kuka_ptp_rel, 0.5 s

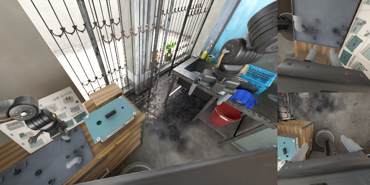R joints 145 54 -126 139 -75 28 -156, 358 -350 431, 0 0 -100, -58 -81 0, 110. L joints 87 61 -114 119 -67 -14 86, 393 396 159, 0 0 -100, 86 51 0, 41. Torso joints 895. Base. Camera 128 -12 769, 66 -10 -74, -15 -99 0

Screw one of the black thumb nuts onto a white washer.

R: PTP_REL {A1 -0.01, A2 0.02, A3 -0.02, A4 -0.02, A5 -0.01, A6 -0.01, A7 -0.05}
L: PTP_REL {A1 -5.63, A2 16.65, A3 -1.57, A4 -1.64, A5 7.32, A6 -2.44, A7 -19.89}
